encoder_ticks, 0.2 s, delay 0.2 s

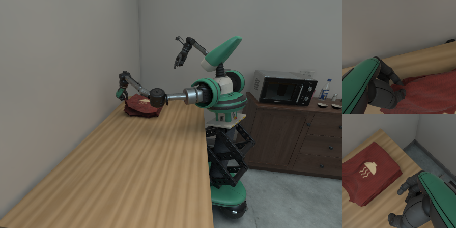R joints 128 27 -70 92 104 -97 114, 462 36 1166, -22 64 -73, 76 -36 -54, 27, tips 15 18 124, 15 76 125, 6 43 74, -10 40 66, -21 39 59. L joints 93 57 -63 65 79 -81 59, 653 405 919, -3 -54 -84, -67 -61 42, 0, tips 15 -40 123, 16 -56 124, 6 -45 63, -10 -43 56, -22 -41 51. Torso joints 162. Base. Camera -498 1199 1434, 59 -69 -42, -75 -66 4
3504,2357,1253,3097,3236,948,3347,27,15,18,124,15,76,125,6,43,74,-10,40,66,-21,39,59,3106,2701,1330,2788,2945,1127,2718,0,15,-40,123,16,-56,124,6,-45,63,-10,-43,56,-22,-41,51,162,0,0,2048

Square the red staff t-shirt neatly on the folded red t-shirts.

3504,2357,1253,3098,3236,948,3347,27,15,18,124,15,77,125,6,43,74,-10,40,65,-21,39,59,3090,2694,1330,2764,2945,1148,2700,0,16,-52,118,19,-45,120,6,-45,63,-10,-43,55,-21,-41,51,162,0,0,2048
